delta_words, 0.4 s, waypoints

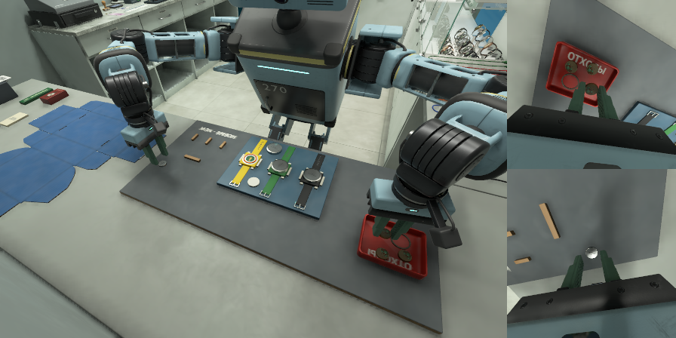R -302 447 506, 1 100 0, -44 0 -90, 32. L 240 429 236, 0 100 0, -97 0 25, 23. Base. Camera 493, -4 71 70, 100 5 0

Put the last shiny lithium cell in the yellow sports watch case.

R right 1 down 24 L right 0 tipaway 0 close 4 B500500500
